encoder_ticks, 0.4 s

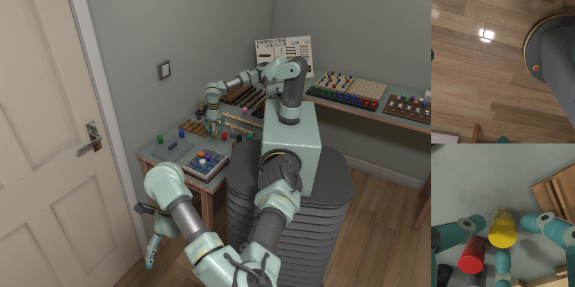R joints 80 84 -94 115 -124 93 -94, 358 -460 45, 0 0 -100, 14 -99 0, 41, tips 0 -29 146, 25 14 146, -25 14 146. L joints 133 82 -105 126 -121 138 -76, 307 402 266, 0 0 -100, 35 -94 0, 142, tips 0 82 147, 71 -41 147, -71 -41 147. Torso joints 332. Base. Camera 107 863 966, 15 -79 -60, -99 -17 -2
2964,3001,978,3351,633,3107,975,41,0,-29,146,25,14,146,-25,14,146,3561,2978,849,3480,670,3621,1188,142,0,82,147,71,-41,147,-71,-41,147,332,0,0,2048

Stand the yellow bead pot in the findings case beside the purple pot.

2963,3002,977,3351,633,3105,977,27,0,-19,146,17,10,146,-16,10,146,3561,2978,849,3481,670,3621,1188,142,0,82,147,71,-41,147,-71,-41,147,332,0,0,2048
